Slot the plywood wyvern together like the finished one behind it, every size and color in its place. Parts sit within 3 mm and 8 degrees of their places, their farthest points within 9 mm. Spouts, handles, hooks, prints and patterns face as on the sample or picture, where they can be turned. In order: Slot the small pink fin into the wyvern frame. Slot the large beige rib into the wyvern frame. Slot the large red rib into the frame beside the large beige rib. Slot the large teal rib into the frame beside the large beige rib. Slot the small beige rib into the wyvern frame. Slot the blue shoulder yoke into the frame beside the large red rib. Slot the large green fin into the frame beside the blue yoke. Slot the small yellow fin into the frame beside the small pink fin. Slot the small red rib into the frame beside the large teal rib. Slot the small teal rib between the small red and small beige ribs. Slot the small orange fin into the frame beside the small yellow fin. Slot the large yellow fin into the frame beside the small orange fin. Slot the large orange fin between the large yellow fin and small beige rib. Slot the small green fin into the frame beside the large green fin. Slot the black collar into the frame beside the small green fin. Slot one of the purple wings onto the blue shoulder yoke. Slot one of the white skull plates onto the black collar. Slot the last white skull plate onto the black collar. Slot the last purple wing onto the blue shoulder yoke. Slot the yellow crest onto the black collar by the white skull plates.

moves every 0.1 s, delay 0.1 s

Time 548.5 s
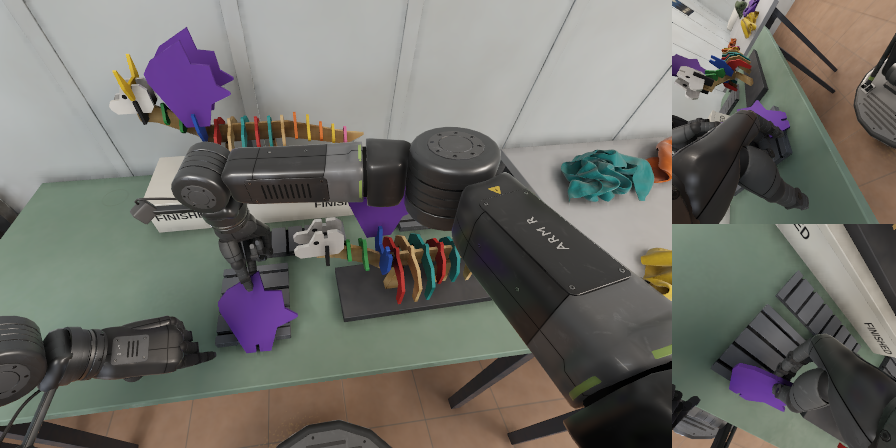C549 R462621321521583448488555583000t516538624i523554625m508553625r490542556l478542551e536560321 L432630289496596526402502480061t515506625i515405627m506456574r490460566l478461560e365555216 E492547

R504487481516500502500 L454473494
R503487479517500502500 L455474495
R503488478517500502500 L464480496
R503488478517500502500 L477487498
R504489477517500502500 L489494500
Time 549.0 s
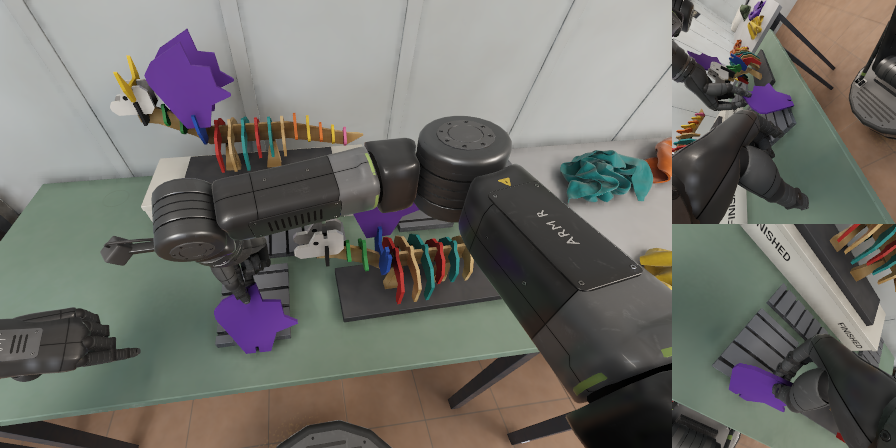C549 R464616311517595475486527595000t516538624i523554625m508553625r490542556l478542551e535555321 L410619287497596526402502480061t515506625i515405627m506456574r490460566l478461560e369556200 E492547

R504489477516500502500 L497497501
R504490479515500502500
R503489482513500502500
R502486489508500501500
R502484497
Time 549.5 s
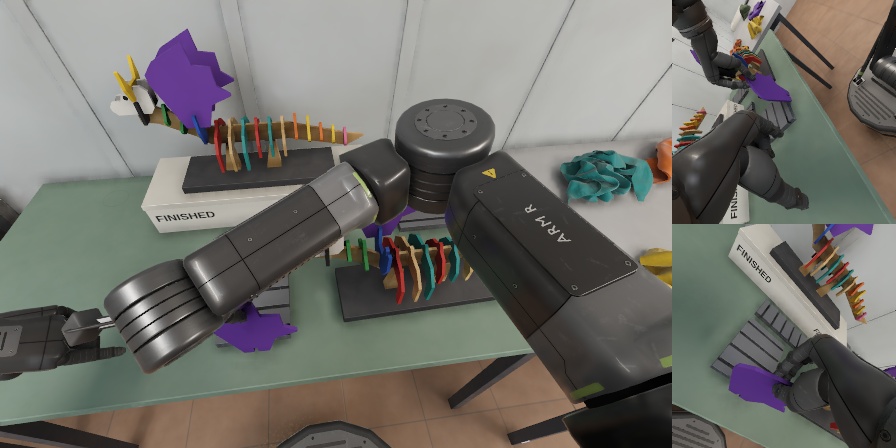C549 R465611302513599502486500599000t516538624i523554625m508553625r490542556l478542551e528550319 L409618287496596526402502480061t515506625i515405627m506456574r490460566l478461560e369556200 E492547

R502489500
hold
hold
hold
R500499500
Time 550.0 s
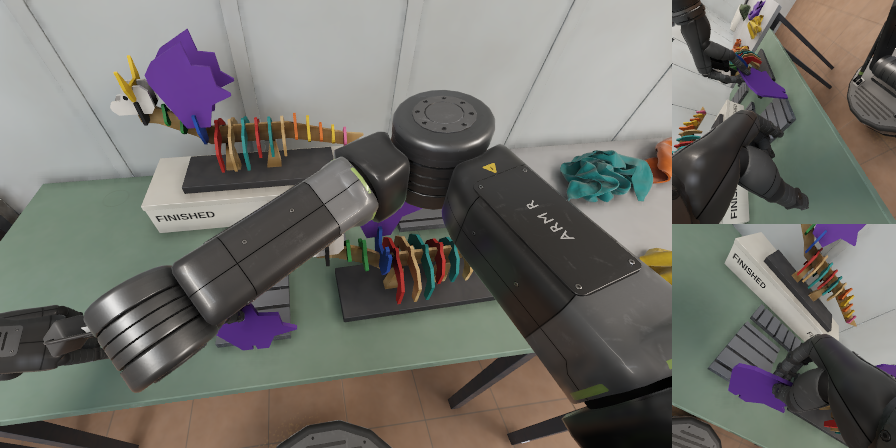C549 R465607301513599503486499599000t516538624i523554625m508553625r490542556l478542551e528549319 L409618287496597526402502480061t515506625i515405627m506456574r490460566l478461560e369556200 E492547

R500498500
R501491501
R502481501e500487499
R503469501e502471498
R504460501e504452494
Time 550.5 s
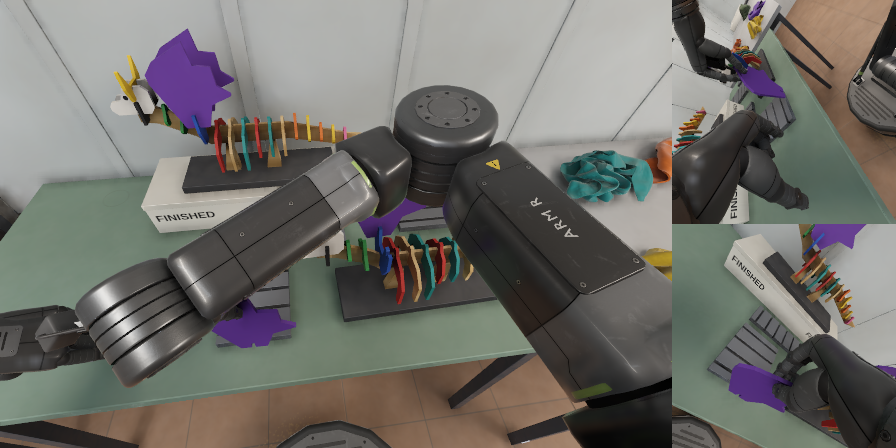C549 R465602301513599503486499599000t516538624i523554625m508553625r490542556l478542551e529543318 L409618287496597526402502480061t515506625i515404627m506456574r490460566l478461560e369556200 E492547

R509457503500499500500e510445491
R515458506e520445490
R522462509500499500500e528449489
R528466512501499500500e535454488
R533471514e541464490
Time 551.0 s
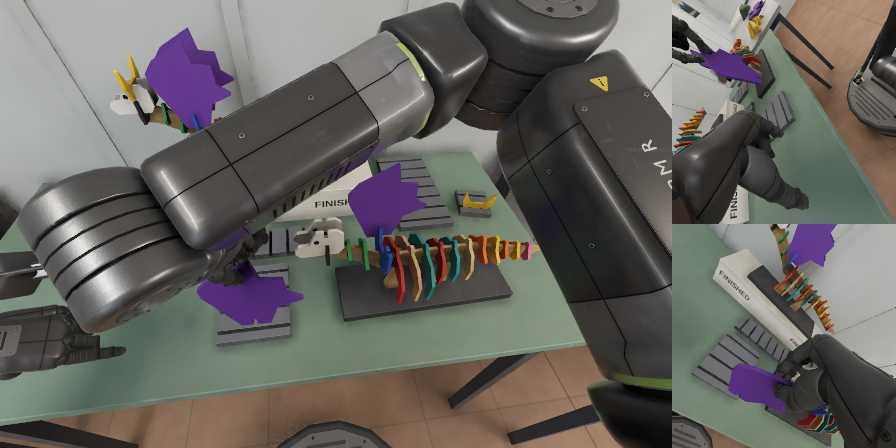C549 R472581304513599504485499599000t516538624i523554625m508553625r490542556l478542551e541516314 L409617287496596526402502480061t515506625i515404627m506456574r490460566l478461560e369556200 E492547

R536474515500499500500e544479494
R539478517500499500500e547490497
R540482518
R541484518501499500500
R541484517
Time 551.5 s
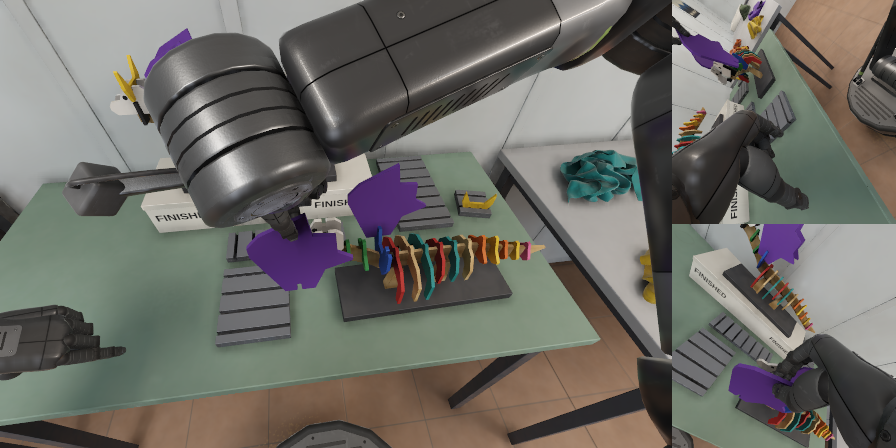C549 R491569313513599505483498599000t516538624i523554625m508553625r490542556l478542551e567510312 L408617287496596526402502480061t515506625i515404627m506456574r490460566l478461560e368556200 E492547

R542485517t502522491i498490496m497488494
R541486517
R541488518501499500500
R541491517m499490494e546510483
R537499515
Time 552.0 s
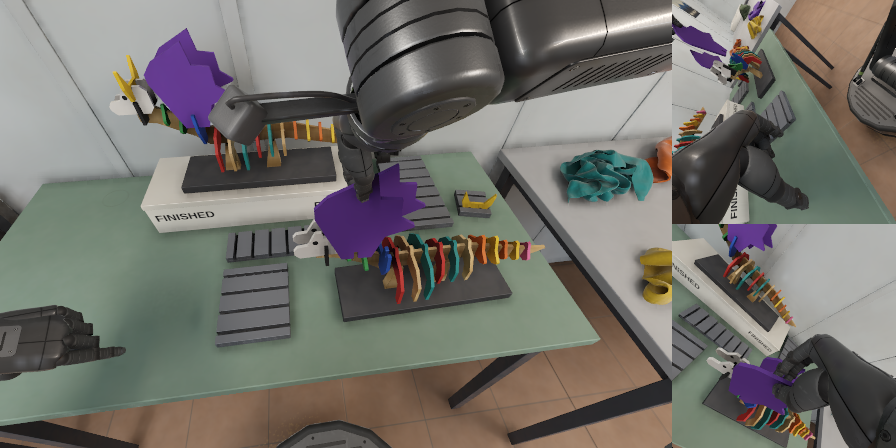C549 R512562322512599506481496598000t516538624i523554626m506553625r490542556l478542551e593515305 L408618287496597526402502480061t515506625i515404627m506456574r490460566l478461560e368556200 E492547

R530508513
R518515508
R507516504501499500500
R502510502
R501504501
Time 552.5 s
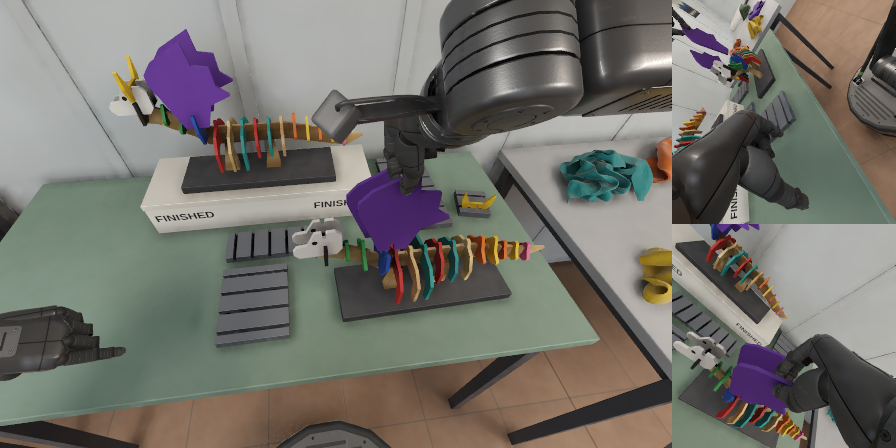C549 R523568326512599507480495598000t516538624i523554626m506553625r490542556l478542551e602522303 L408618287496597526402502480061t515506625i515404627m506456574r490460566l478461560e368556200 E492547

hold
hold
Rt501522491m499490495
hold
hold
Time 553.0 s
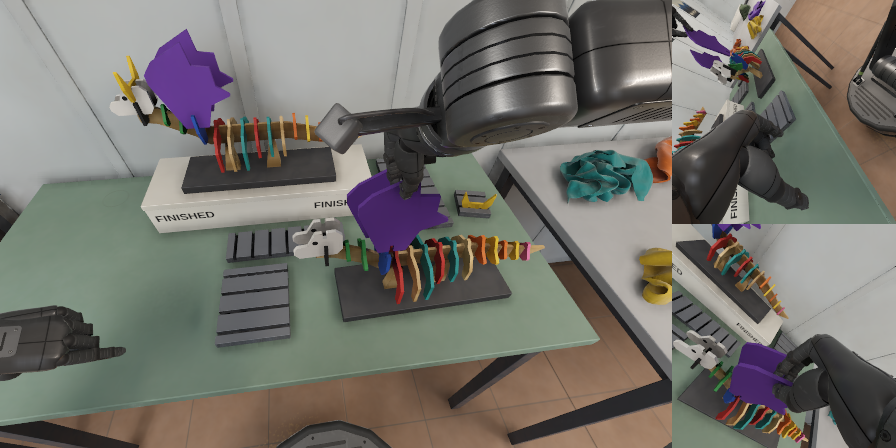C549 R523568326512599507480495598000t515538624i523554626m506553625r490542556l478542551e602522303 L408618287496597526402502480061t515506625i515404627m506456574r490460566l478461560e368556200 E492547

R501500502
hold
hold
hold
R500501500
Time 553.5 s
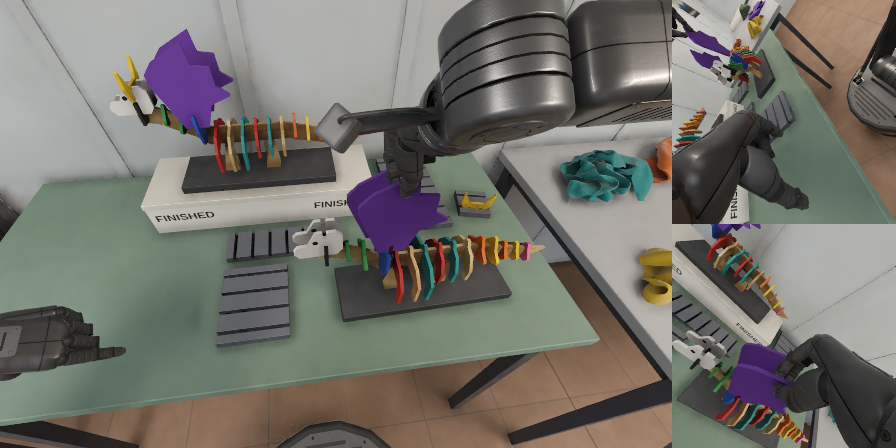C549 R523568327512599507480495598000t515538624i523554626m505553625r490542556l478542551e602522303 L408618287496597526402502480061t515506625i515404627m506456574r490460566l478461560e368556200 E492547

R500503500499499501500
R500505501
R501505501500499501500
R501506499
R502506498501500501500
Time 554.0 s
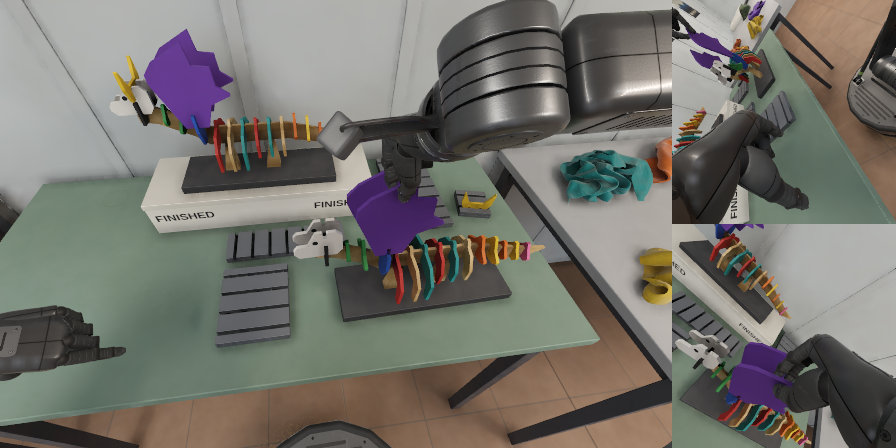C549 R522571326511599507479495598000t515538624i523554626m505553625r490542556l478542551e602523303 L408618287496597526402502480061t515506625i515404627m506456574r490460566l478461560e368556200 E492547

R502506497502500500500
R502508495502500500500
R502509496
R502509498501500500500
R502508499
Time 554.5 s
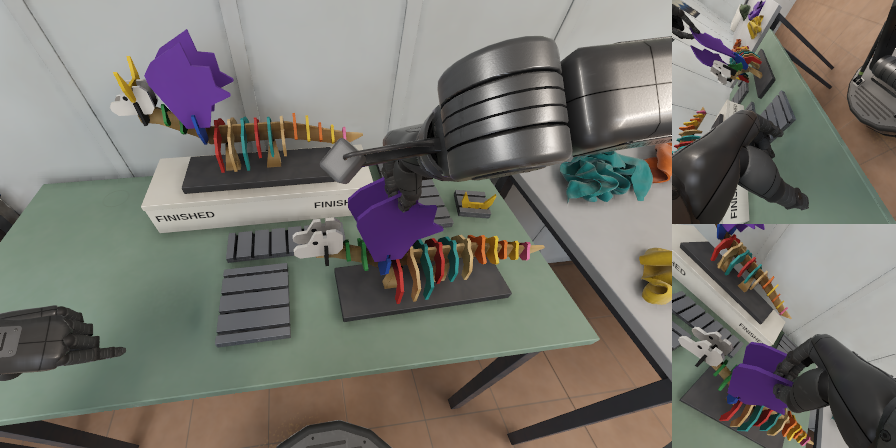C549 R523573325510599511479492597000t515538624i523554626m505553625r490542556l478542551e602524304 L408618287496596526402502480061t515506625i515404627m506456574r490460566l478461560e368556200 E492547

hold
Rt501521491i498489495
R501503501
hold
R501504501
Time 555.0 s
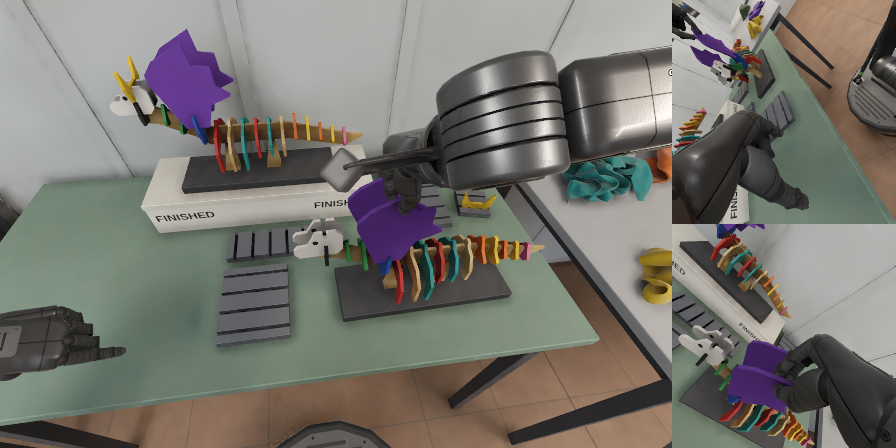C549 R523574325510599511479491597000t514538624i524553625m505553625r490542556l478542551e602525304 L408618287496596526402502480061t515506625i515404627m506456574r490460566l478461560e368556200 E492547

R501506501
R501507502498501500500
R501507504496501500500
R501508504496500500500
R502508503
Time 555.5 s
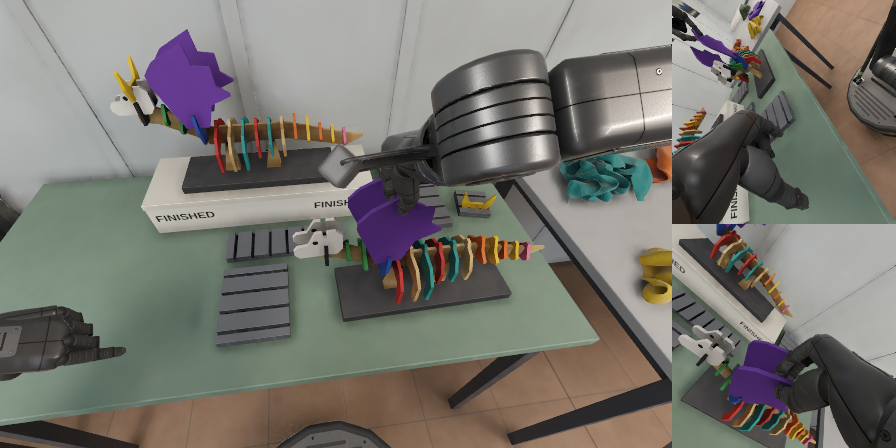C549 R522575326510599508480494598000t513538624i524553625m505553625r490542556l478542551e602526305 L408618287496596526402502480061t515506625i515404627m506456574r490460566l478461560e368556200 E492547

R502508501t504522491
R502509498501500500500
R502510497502500500500
R502509497503500500500e498498500
R502508496503500500500e497500501
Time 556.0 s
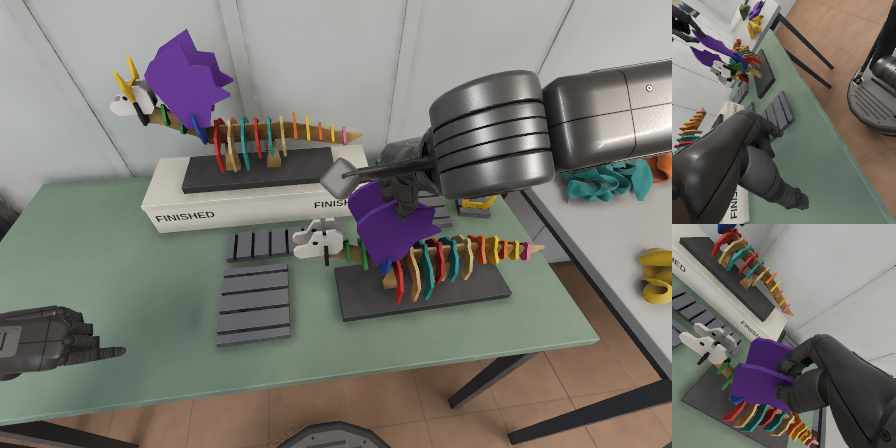C549 R523578325510599511480491598000t513538624i524553625m505553625r490542556l478542551e602526305 L408618287496597526402502480061t515506625i515404627m506456574r490460566l478461560e368556200 E492547

R501508496503500500500e497502503
R501508497
R502509500
R502508501
hold
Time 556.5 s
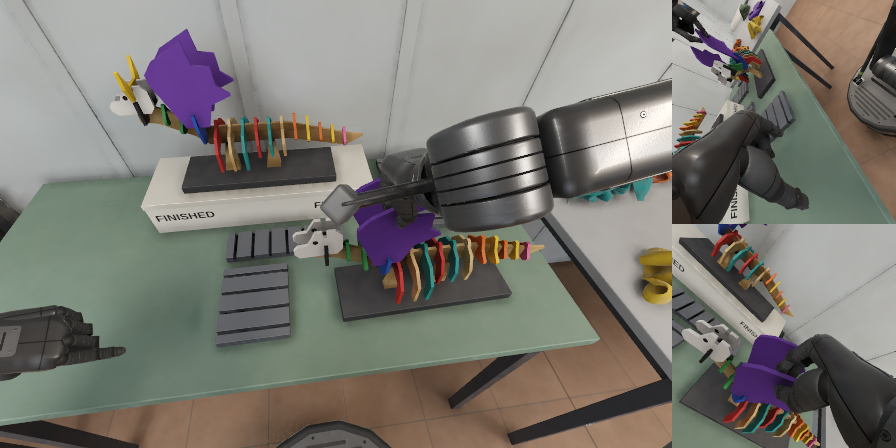C549 R523580324510598514480488597000t513538624i524553625m505553625r490542556l478542551e601527306 L408618287496596526402502480061t515506625i515404627m506456574r490460566l478461560e368556200 E492547

hold
Rt505522491
hold
hold
R501506501499502500500
R501508501499503500500
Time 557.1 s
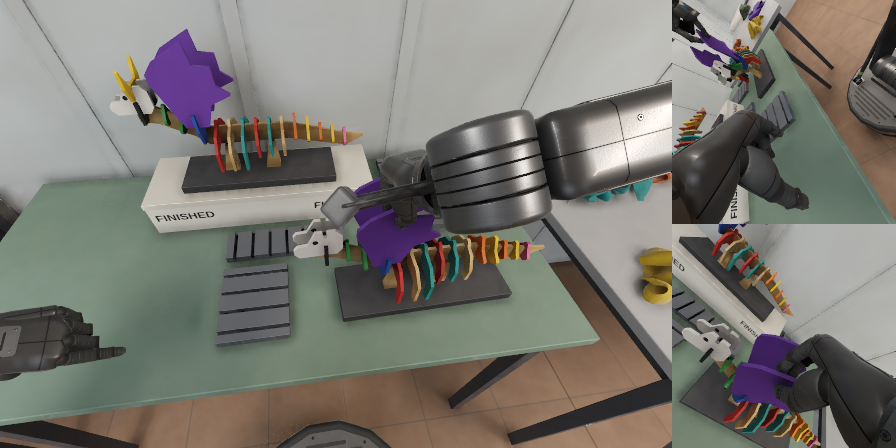C549 R523581324510599514481488597000t514538624i524553625m505553625r490542556l478542551e601527306 L408618287496596526402502480061t515506625i515404627m506456574r490460566l478461560e368556200 E492547

R501509501499503500500
R502508501
hold
hold
hold
R502502503497500500500
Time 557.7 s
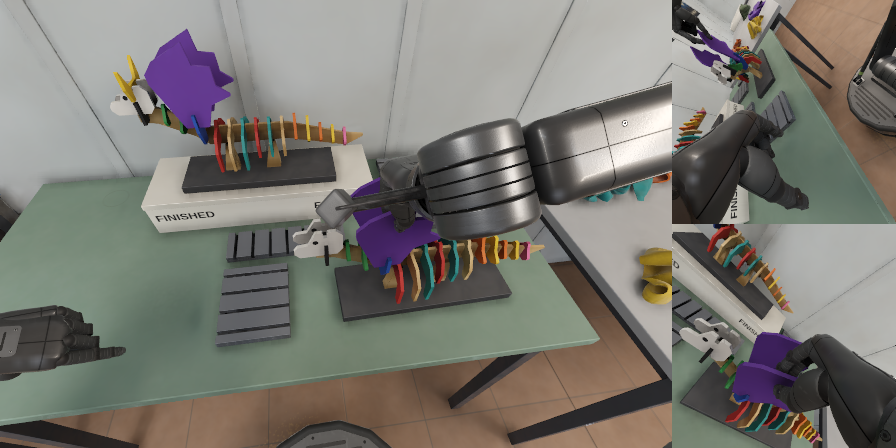C549 R523582324510599514483488598000t514538624i524553625m505553625r490543556l478542551e600527307 L408618287496596526402502480061t515506625i515404627m506456574r490460566l478461560e368556200 E492547

R501499504496501500500
R501499506496502500500t505522491i497489495
R501499506t504517493i497491496m500492496
R501499504498501500500t501506498i499497499m500497499
Rt500499500i500501500m500501500
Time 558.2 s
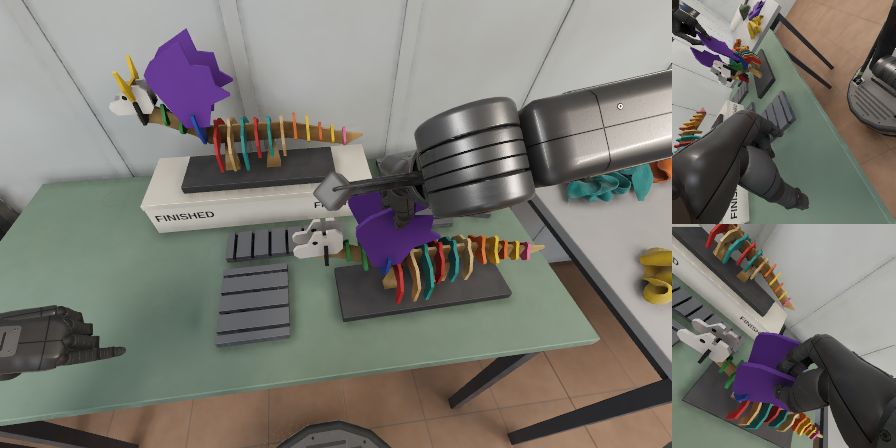C549 R523581325511599509485493599001t515537624i524553625m505553625r490543556l478542551e600527307 L408618287496597526402502480061t515506625i515404627m506456574r490460566l478461560e368556200 E492547

Rt500499500
Rt500499500i500502500m500502500
Rt500498500i500502500m500502500
Rt500497500i500504500m500504500
hold
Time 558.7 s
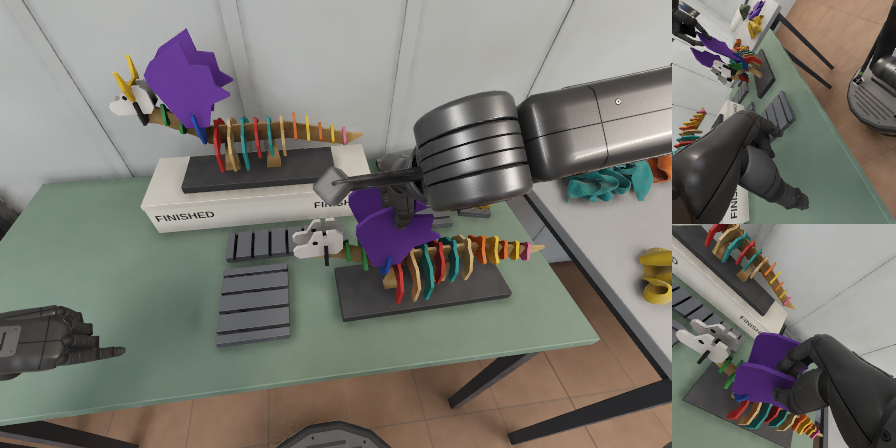C549 R523581325511599508485494599008t514534624i524556625m505557625r490543556l478542551e600527307 L408618287496597526402502480061t515506625i515404627m506456574r490460566l478461560e368556200 E492547

Rt500499500i500503500m500503500r500499502l500499502
Rt501500500i500502500m500502500r500499504l501498503
Ri500502500m501502500r500497505l501498506
Rr500499506l500500504
Rl500499502
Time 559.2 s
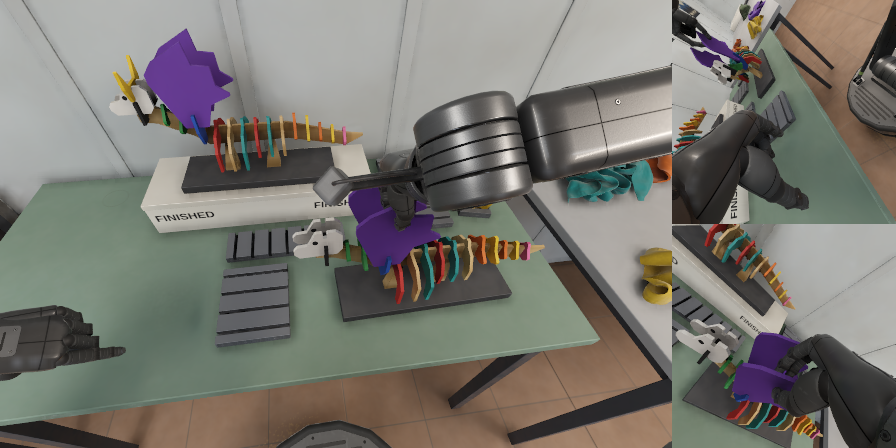C549 R523581325511599508485494599013t515533624i524560625m506560625r490540561l479540556e600527307 L408618287496596526402502480061t515506625i515404627m506456574r490460566l478461560e368556200 E492547

R501499501r500501504l500500502
R501497501r500500504
R501490501r500500504
R501481501r500500502l501500501
R502467500e504483490
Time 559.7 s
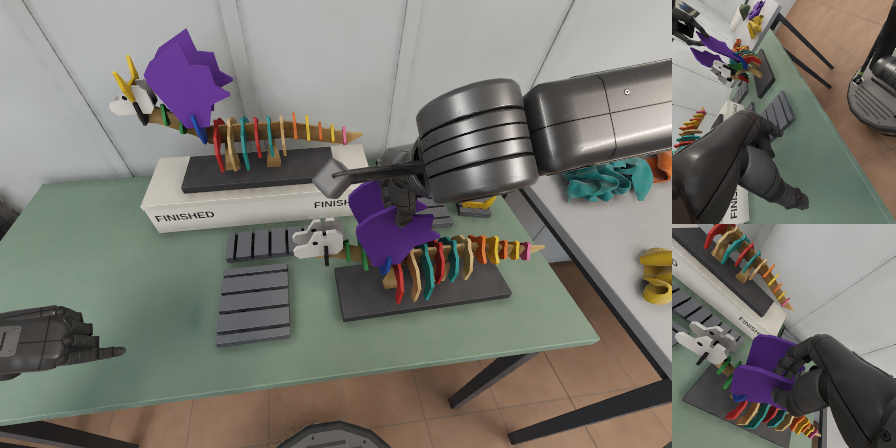C549 R523577325511599508485494599013t515533624i524560625m506561625r490540567l478540558e600525306 L408618286496597526402502480061t515506625i515404627m506456574r490460566l478461560e368556199 E492547

R503458501r500500499l500500501
R507465506500501501500
R514480513
R525501523500502501500
R533516531500503501500
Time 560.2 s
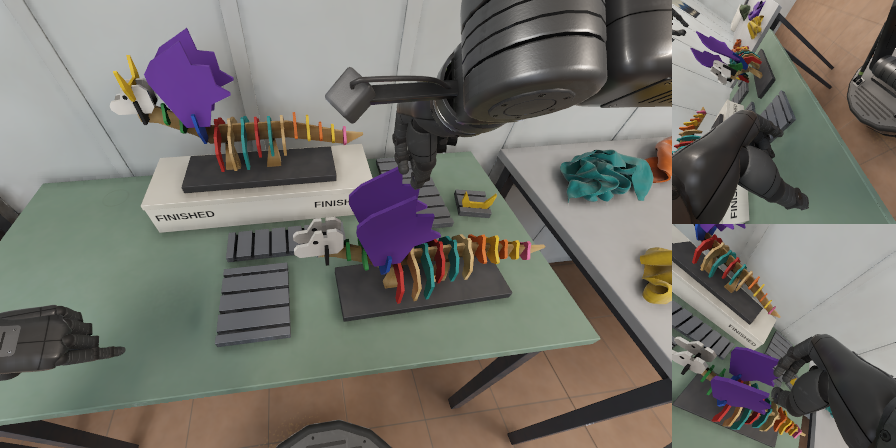C549 R528564330509599508487493599013t515533624i524560625m506561625r490540566l478540559e607523300 L408617287496596526402502480061t515506625i515404627m506456574r490460566l478461560e368556200 E492547

R536526535500503502500
R536529535500503502500e526526484
R536530534500503501500e522523484
R536530534500503501500e519522485
R535530534500503502500e515521487
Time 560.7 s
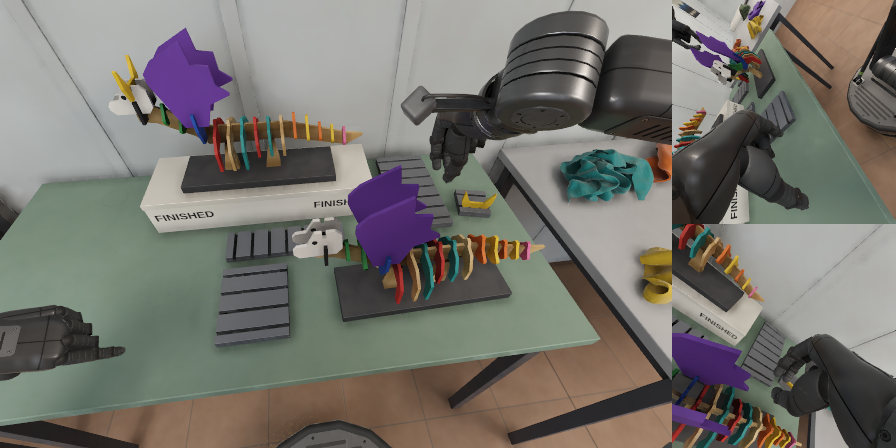C549 R546579348507600506493494600013t515533624i524560625m506561625r490540566l478540559e619536292 L408617286496596526402502480061t515506625i515404627m506456574r490460566l478461560e368556199 E492547

R536530534501504502500e512517488
R536530534501504501500e510515490
R536529534500503501500
R536530534500503502500
R535529534501503502500
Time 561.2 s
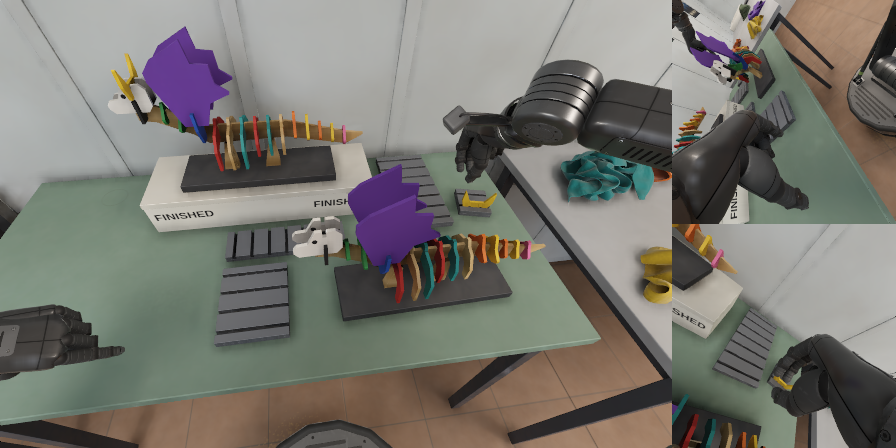C549 R565594366505600506499494600013t515533624i524560625m506561625r490540566l478540559e624544288 L408617286496596526402502480061t515506625i515404627m506456574r490460566l478461560e368556199 E492547

R535530534501503501500
R535530534500503501500
R535531534500504502500
R533531533500504502500
R529534530501503502500e490507514
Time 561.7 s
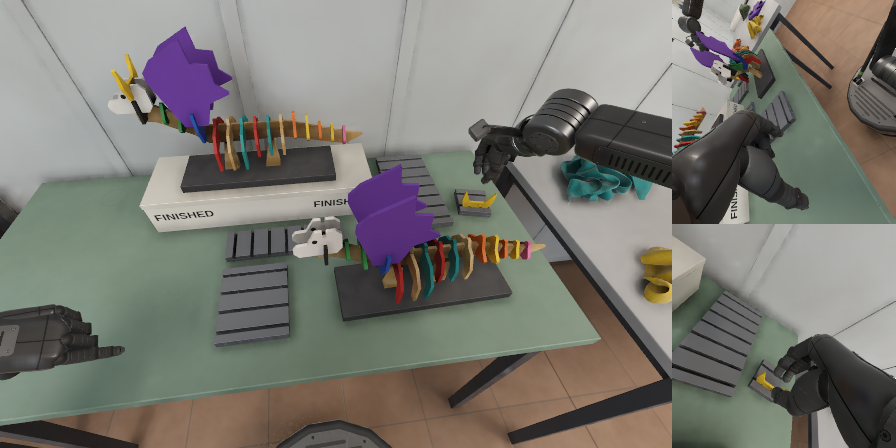C549 R583611384502600505505495600013t515533624i524560625m506561625r490540566l478540559e622550291 L408617286496596526402501480061t515506625i515404627m506456574r490460566l478461560e368556199 E492547

R526538527501503501500e489511514
R518541520501503501500e488515515
R510541512500502502500e489517513
R504533506e492512508
R501524501501501500500
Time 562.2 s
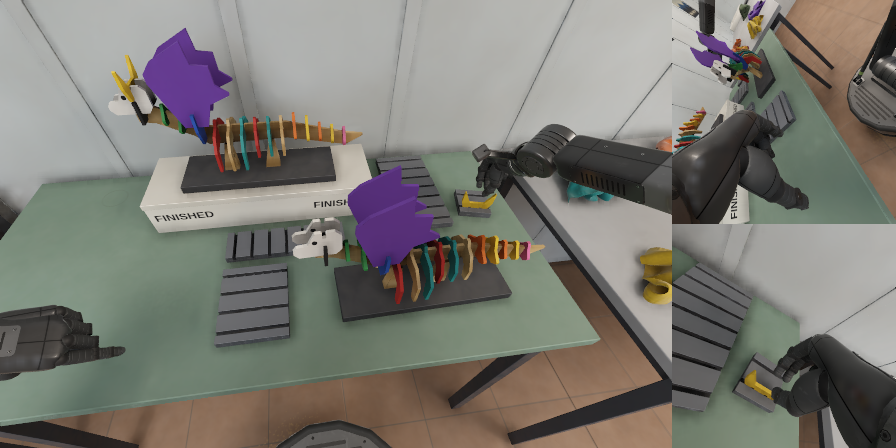C549 R592632393500600505509495599013t515533624i524560625m506561625r490540566l478540559e616557297 L408617286496597526402501480061t515506625i515404627m506456574r490460566l478461560e368556199 E492547

R499512499
hold
R499499500
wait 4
R499499500
hold
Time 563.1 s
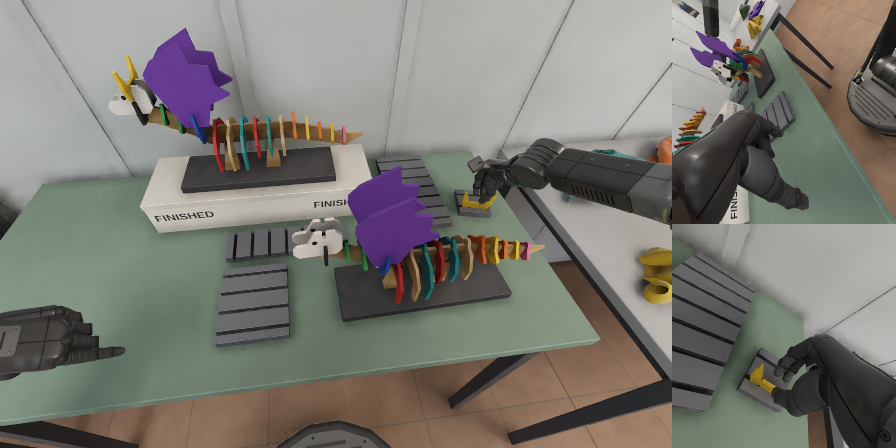C549 R592635393501600506510494599013t515533624i524560625m506561625r490540566l478540559e616558298 L408617286496597526402501480061t515506625i515404627m506456574r490460566l478461560e368556199 E492547

hold
hold
R499505500
R499511501
R499514501
R500512501t500502500i500498500m500497500
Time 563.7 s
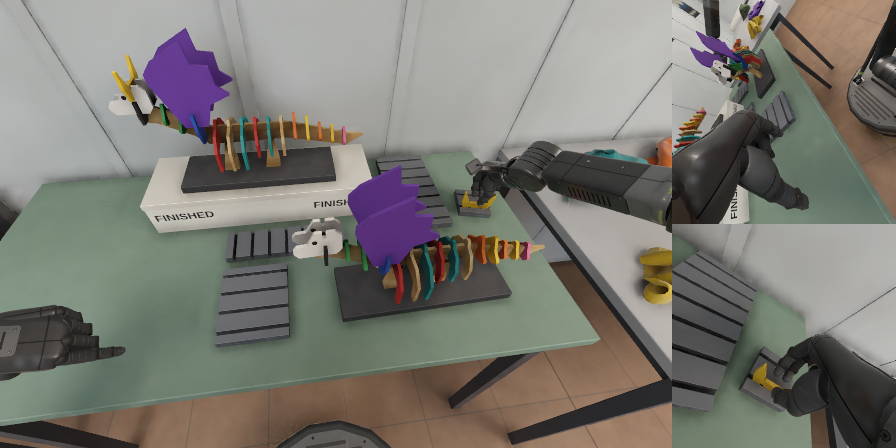C549 R591638393501600506510494599013t515533624i524560625m506561625r490540566l478540559e615560299 L408617286496597526402501480061t515506625i515404627m506456574r490460566l478461560e368556199 E492547

R500508500t500504500i500496500m500495500
R500504500m500495500
R500500500t500504500i500496500m500495500
R500498500t500504500i500496500m500495500
R501494500t500500501i500496500m500499499
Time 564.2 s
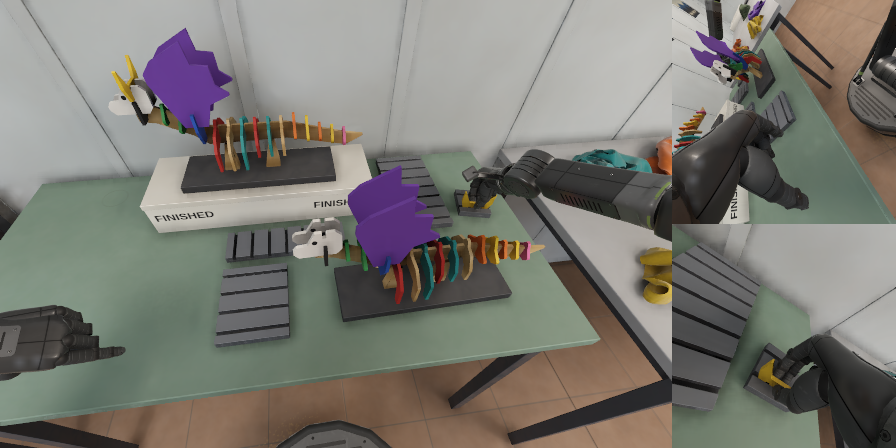C549 R591641393501600506510494599004t515536624i524556625m506556626r490540566l478540559e614561299 L408617286496597526402501480061t515506625i515404627m506456574r490460566l478461560e368556199 E492547

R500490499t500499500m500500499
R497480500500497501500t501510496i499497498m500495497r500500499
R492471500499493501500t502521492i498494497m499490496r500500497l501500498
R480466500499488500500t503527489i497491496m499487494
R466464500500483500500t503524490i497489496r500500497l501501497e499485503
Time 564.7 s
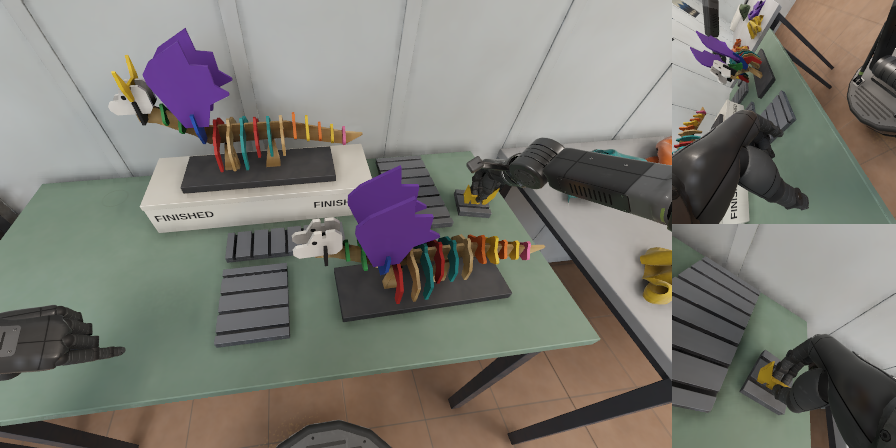C549 R589631393500600506503494600001t515538624i524555625m506554625r490540564l479540558e616557297 L408617286496597526402501480061t515506625i515404627m506456574r490460566l478461560e368556199 E492547

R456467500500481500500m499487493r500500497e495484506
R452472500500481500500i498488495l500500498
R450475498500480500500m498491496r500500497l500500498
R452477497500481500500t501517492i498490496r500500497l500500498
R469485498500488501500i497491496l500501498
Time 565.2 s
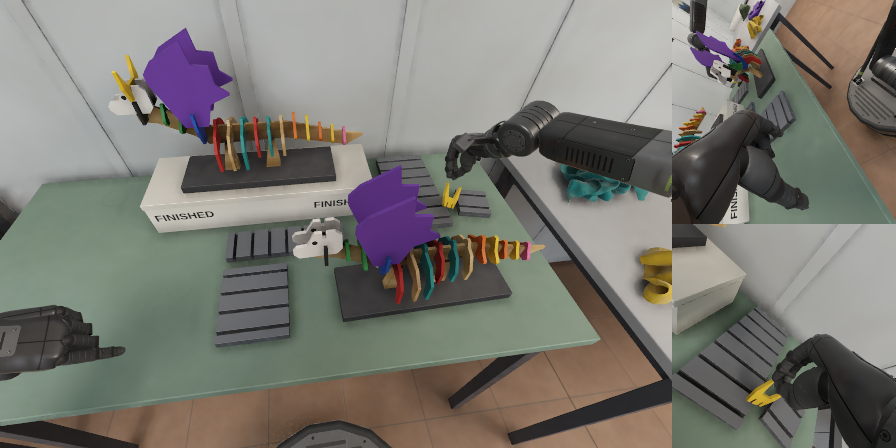C549 R565616392498600506469494595000t516545622i524552624m507549624r490540560l479540555e612551301 L408617286496597526402501480061t515506625i515404627m506456574r490460566l478461560e368556199 E492547

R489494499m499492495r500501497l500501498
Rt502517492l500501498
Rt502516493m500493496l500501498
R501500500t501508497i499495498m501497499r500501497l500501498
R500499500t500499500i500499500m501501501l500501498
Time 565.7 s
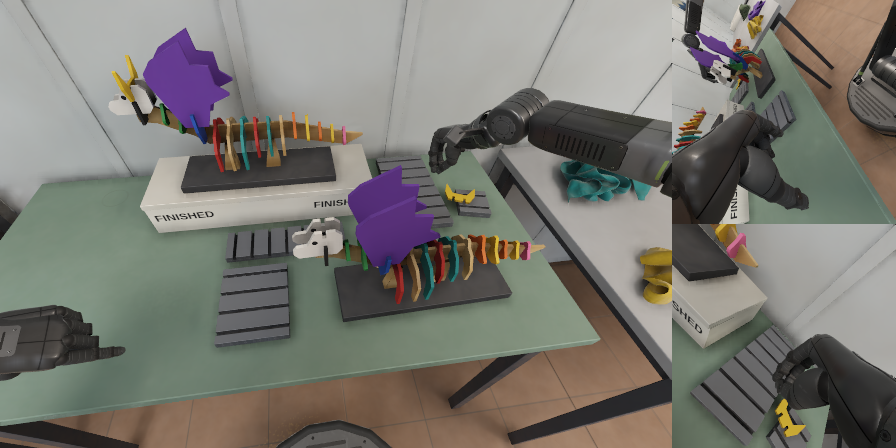C549 R560613392497600506462494592000t516546622i523552625m505548623r490541557l478542552e611551302 L408617286496597526402501480061t515506625i515404627m506456574r490460566l478461560e368556199 E492547

Rt499496501i501501500m500502501r499501499l500500499
R500497500t499496501m500503501r499501501l500499501
R500492500t499494501i501504501m500506501r500499503l501498502
R501482500t499491501i501507501m500510501r500498507l501499505
R501471500t499491501i500507501m500510501l501498507
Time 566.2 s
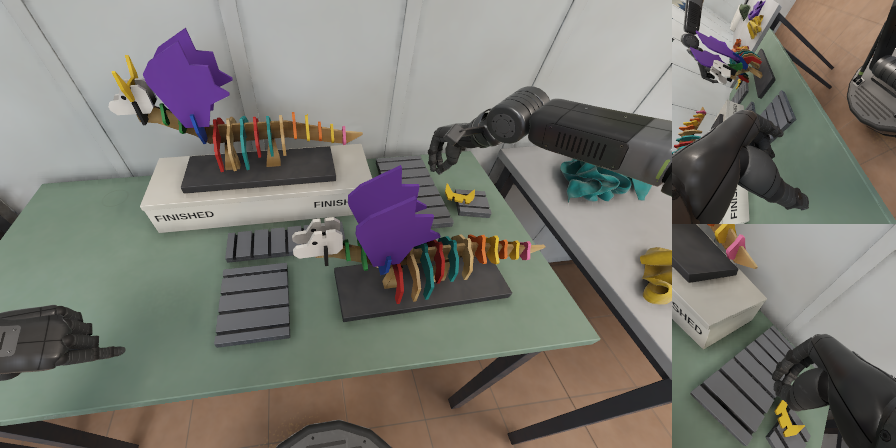C549 R560611392497600505462494592000t515540623i524555625m506553625r490541557l478541552e612550302 L408617286496597526402502480061t515506625i515404627m506456574r490460566l478461560e368556199 E492547

R500468499m500506500l500498507
R500474499r500500502l500499504
R500485500t500500501r500500502
R500497501r500500502l501500501
R500505500r500500502
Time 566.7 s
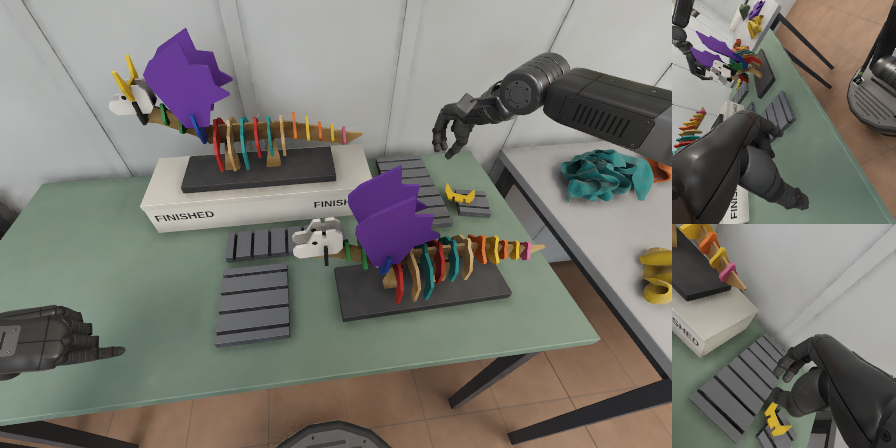C549 R560599392497600506462494592013t515532624i524561626m506561625r490540563l478539559e612547301 L408617286496597526402502480061t515506625i515404627m506456574r490460566l478461560e368556199 E492547

Rr500500502
hold
hold
Rt500499500i499501500
Rt500491501i499512502m500495496
Rt500475502i499528502m499483478
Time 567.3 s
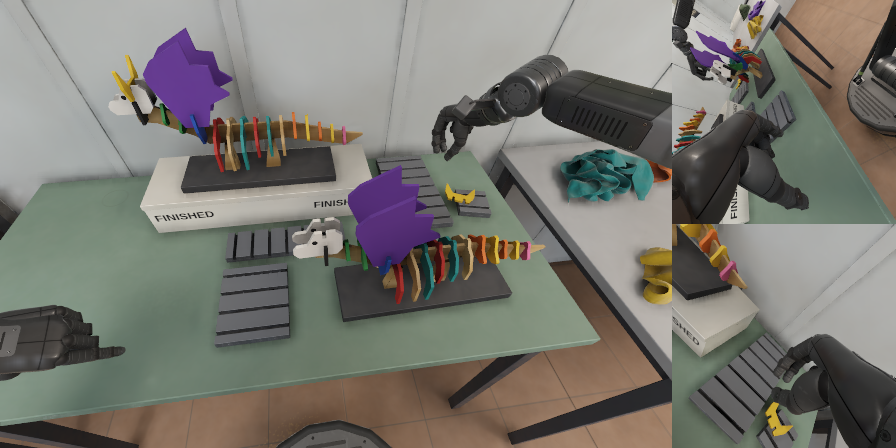C549 R560601392497600505462494592015t515531625i524563626m506560624r490540566l479539560e612547301 L408617286496597526402502480061t515506625i515404627m506456574r490460566l478461560e368556199 E492547

Rt500462500i496537500m500482461
Rt501463497i493533496m500491459
Rm501498473
Ri495508497m501500489
Rt500496499m501500494
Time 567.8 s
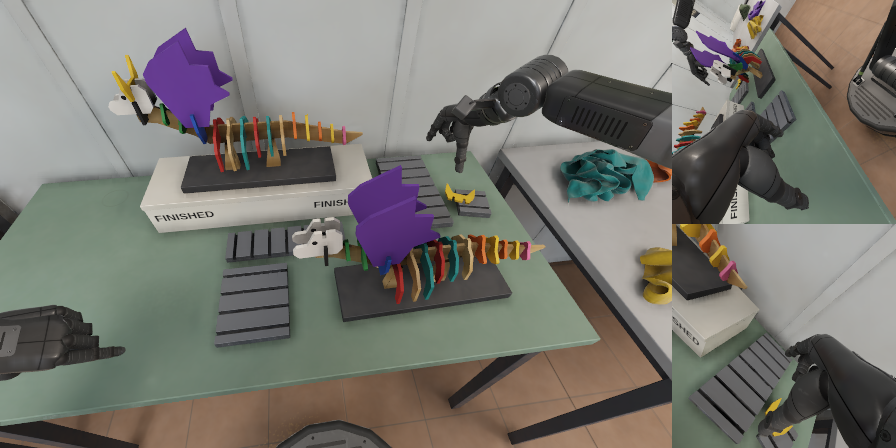C549 R560601392497600505462494592070t515489623i516605624m506543578r490540566l479539560e612547301 L408617286496597526402502480061t515506625i515404627m506456574r490460566l478461560e368556199 E492547

hold
R501499500t499504501i499495501
R502496501500501500500t500510501i500490501
R504496501500503500500t500513501i500488501
R507500502500504500500t500512501i500491500
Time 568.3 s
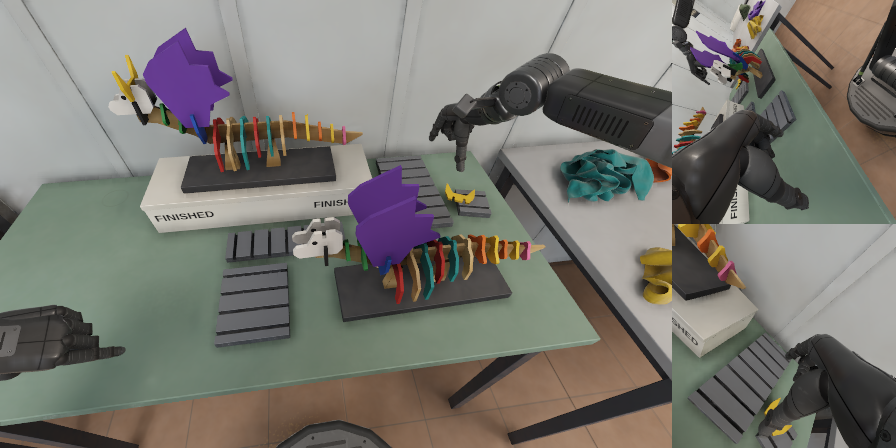C549 R560600392497600506464494593059t515495624i515595626m507544574r490540566l479539560e612547301 L408617286496597526402502480061t515506625i515404627m506456574r490460566l478461560e368556199 E492547

R512506502500506500500i500490491
R515513503499509499500t500504499i500489485e501501499
R517517504499510499500i501489483e500501500
R517519505500511500500t500504494i501490489e500503500
R518520505500511500500t500509487i501490495
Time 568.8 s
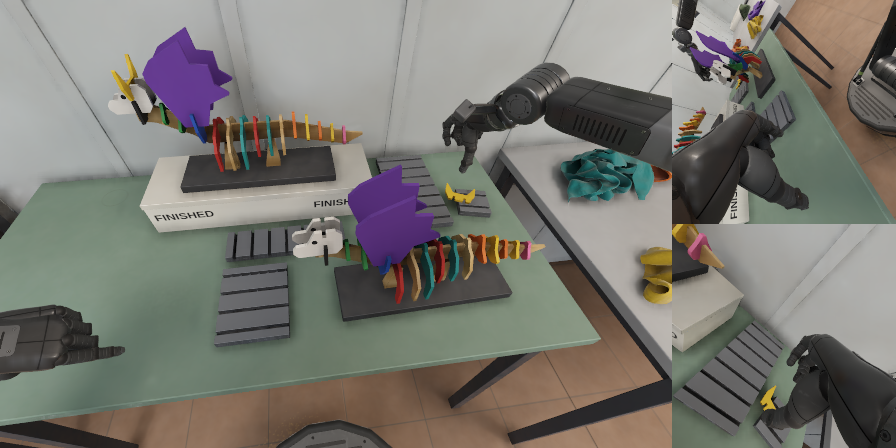C549 R568607394498600505479495598041t515505624i516578609m507544574r490540566l479539560e613548301 L408617286496597526402502480061t515506625i515404627m506456574r490460566l478461560e368556199 E492547

R518521504500511500500t501511483i501497499
R517522504499512499500t501510486i501496500
R517521505499512499500t501510492i500498500
R517521505500512500500t499499502i500497500
R517521504500511500500t500504499i501493498m500500498r500501499l500500498
